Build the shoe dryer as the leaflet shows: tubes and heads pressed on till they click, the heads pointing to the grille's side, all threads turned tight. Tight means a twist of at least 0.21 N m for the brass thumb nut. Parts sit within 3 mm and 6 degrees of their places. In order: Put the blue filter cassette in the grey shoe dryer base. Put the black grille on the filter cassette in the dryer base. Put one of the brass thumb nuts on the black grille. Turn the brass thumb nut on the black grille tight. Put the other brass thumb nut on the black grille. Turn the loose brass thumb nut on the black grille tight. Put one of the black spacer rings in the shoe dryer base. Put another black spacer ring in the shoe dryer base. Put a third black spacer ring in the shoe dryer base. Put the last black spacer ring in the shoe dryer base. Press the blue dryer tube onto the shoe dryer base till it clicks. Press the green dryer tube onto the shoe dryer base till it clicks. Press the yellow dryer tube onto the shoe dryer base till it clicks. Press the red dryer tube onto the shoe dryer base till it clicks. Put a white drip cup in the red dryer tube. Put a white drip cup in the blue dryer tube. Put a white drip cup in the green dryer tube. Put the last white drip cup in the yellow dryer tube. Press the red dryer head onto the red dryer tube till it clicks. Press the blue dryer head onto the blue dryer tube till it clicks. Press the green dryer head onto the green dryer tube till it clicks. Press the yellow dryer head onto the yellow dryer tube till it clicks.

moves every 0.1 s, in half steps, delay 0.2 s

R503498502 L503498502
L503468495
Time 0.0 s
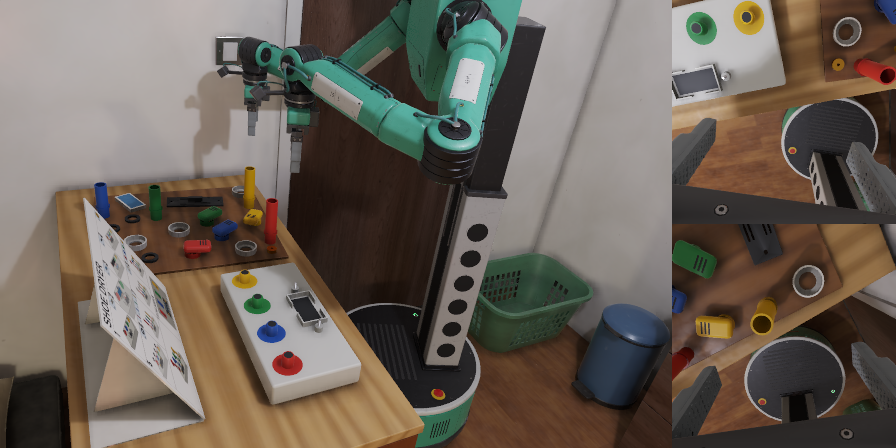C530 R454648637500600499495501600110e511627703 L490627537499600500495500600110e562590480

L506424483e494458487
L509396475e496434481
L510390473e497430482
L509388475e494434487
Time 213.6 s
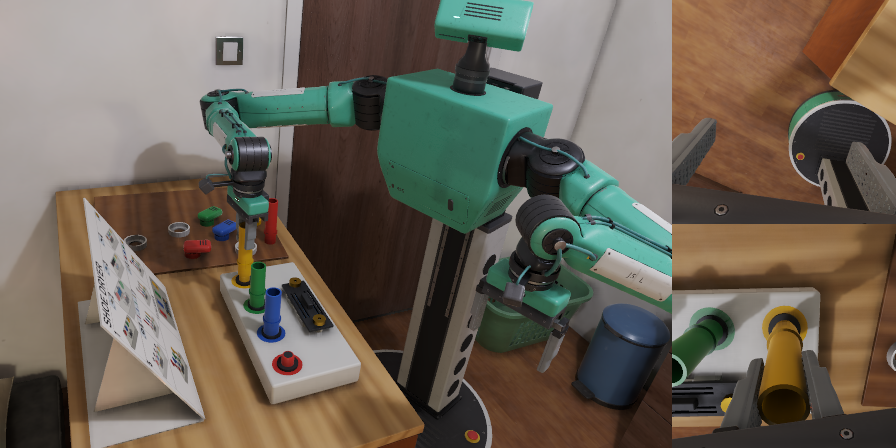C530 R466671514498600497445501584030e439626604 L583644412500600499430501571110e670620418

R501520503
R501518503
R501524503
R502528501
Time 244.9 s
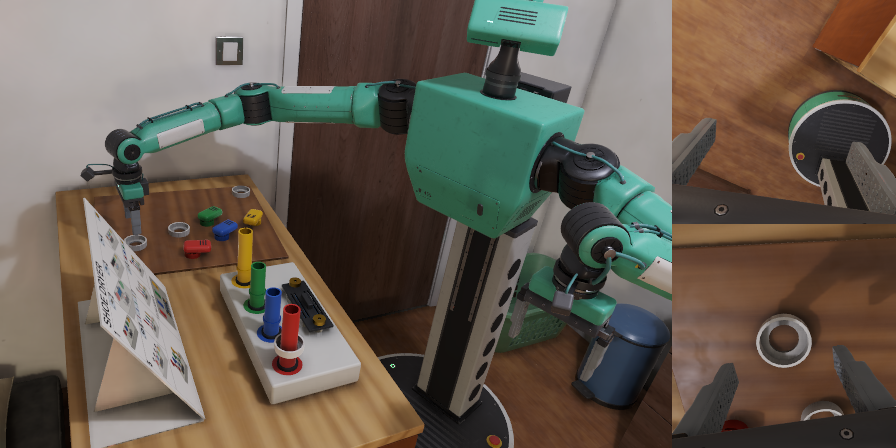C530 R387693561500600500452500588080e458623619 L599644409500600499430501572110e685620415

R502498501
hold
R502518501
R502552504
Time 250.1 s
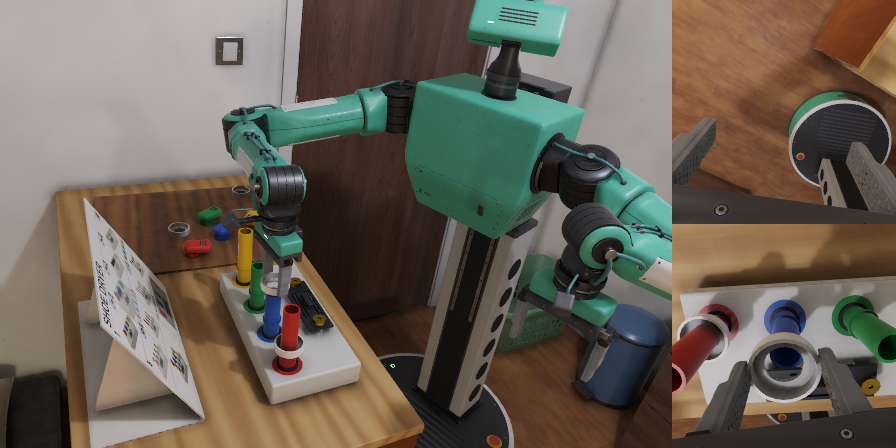C530 R486665470500600500449500586057e460621559 L599644409500600499430501572110e685620415

hold
R500498504
hold
hold
R498504503
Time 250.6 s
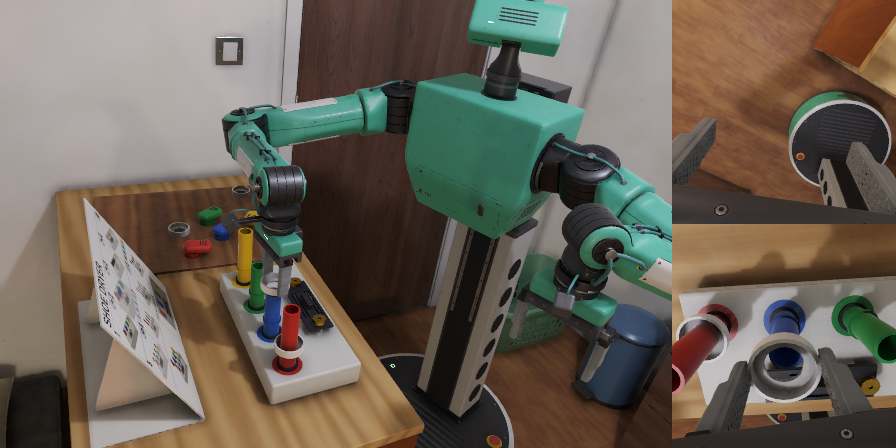C530 R486665470500600500449500586057e460621559 L599644409500600499430500572110e685620415

R497510505
R497512505
R500512504
R501514503
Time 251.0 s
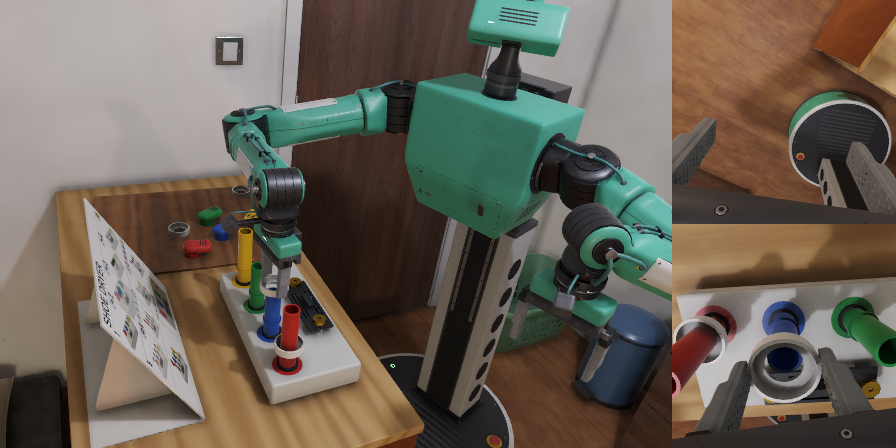C530 R485667470500600500449500586057e460622560 L599644409500600499430500572110e685620415

R501512503
R501506503
hold
hold
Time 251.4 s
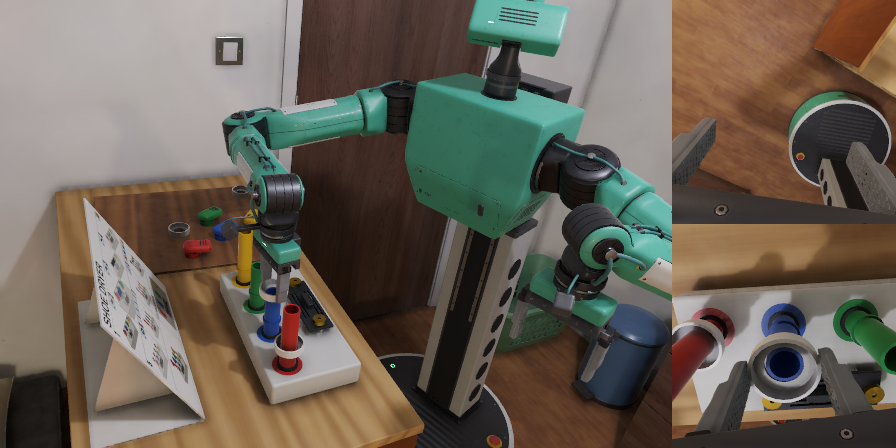C530 R485670470500600500449500586057e461623560 L599644409500600499430500572110e685620415

R500526504
R501552503
R501562503
R501558503
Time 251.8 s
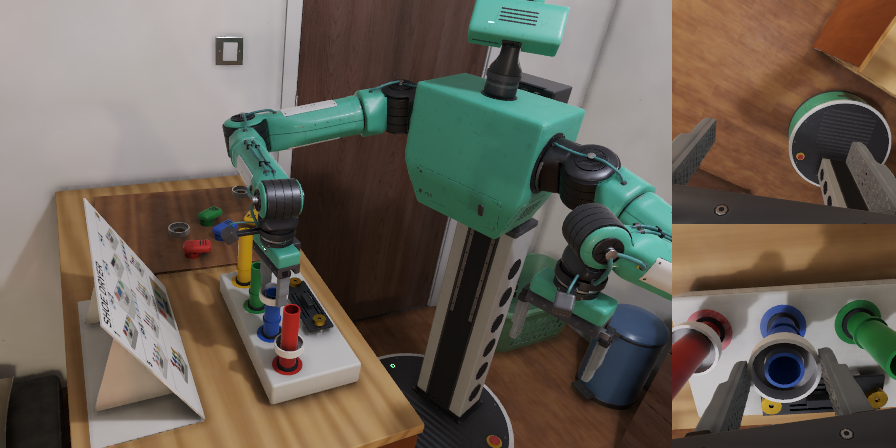C530 R485674470500600500449500586057e461625560 L599644409500600499430500572110e685620415

R501540503
R501518503
R501504503
hold
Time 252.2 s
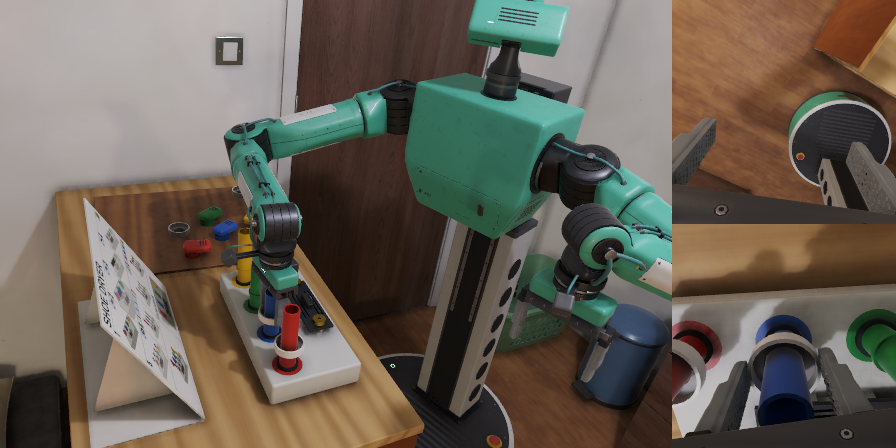C530 R485685470500600500449500586057e462631561 L599644409500600499430500572110e685621415

hold
R501500503500500500515
hold
hold
hold
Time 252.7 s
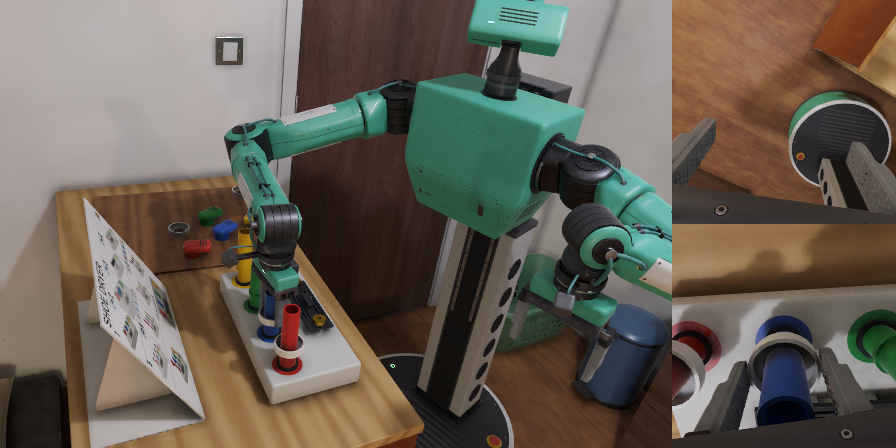C530 R485685470500600500449500586067e462631561 L599644409500600499430500572110e685620415

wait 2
R498468503
R497438505e493466496
R493418507
R491416511
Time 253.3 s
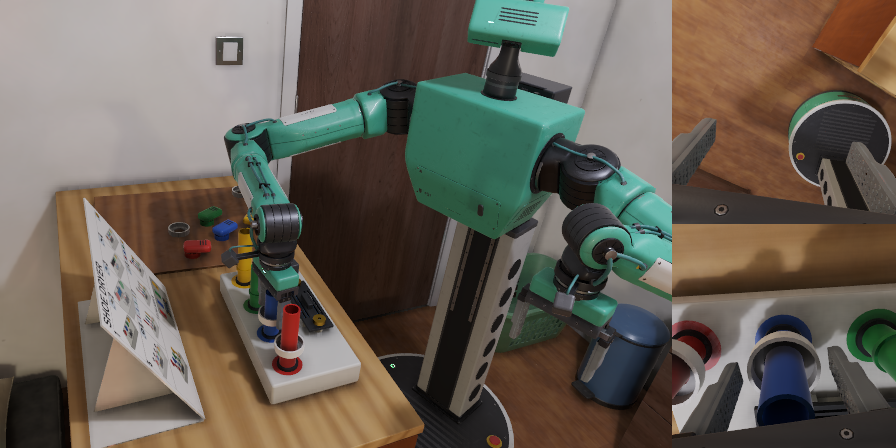C530 R485683470500600500449500586072e462630561 L599644409500600499430500572110e685621415

R479436522
R462466538500500500508
R444488555
R430498570
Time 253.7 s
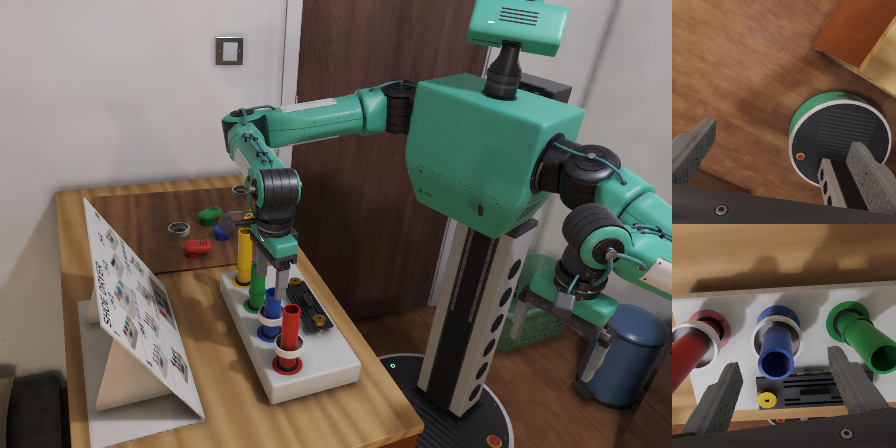C530 R483667473500600500449500586072e459622563 L599644409500600499430500572110e685620415

R428508577e484496578
R432516578e488494580
R433520576500502500500
R434524579
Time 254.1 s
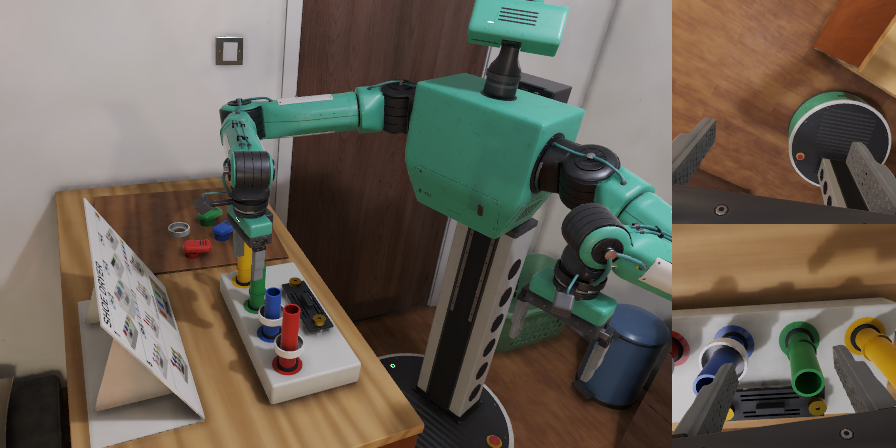C530 R469666486500600499448500586080e456621578 L599644409500600499430500572110e685620415

R436524580
R437524581
R439522582
R443522583
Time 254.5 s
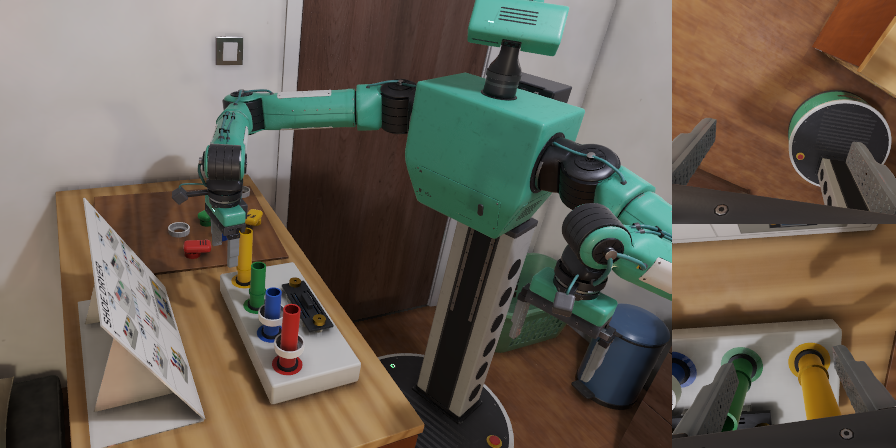C530 R454671503500600499449501586080e455622597 L599644409500600499430500572110e686620415

R444522585501502498500e510490570
R444522585
R446522586
R450524587
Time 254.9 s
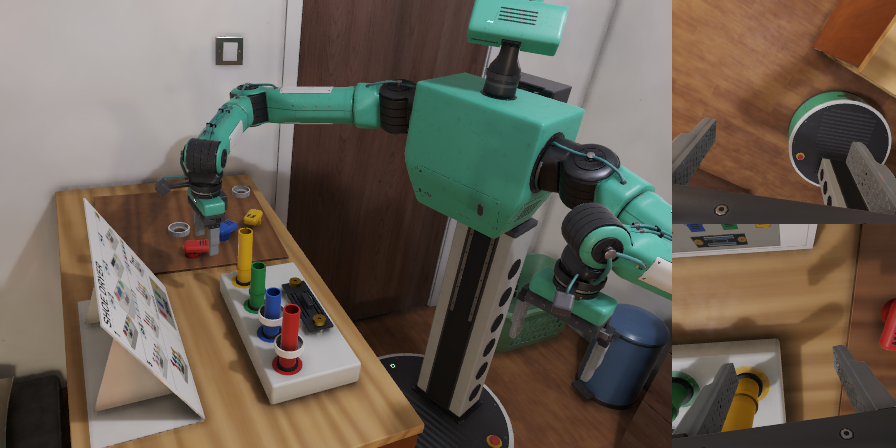C530 R441676521500600499450501586080e457621613 L599644409500600499430501572110e685620415

R451524590
R453524591
R455522590
R460522590500502500500
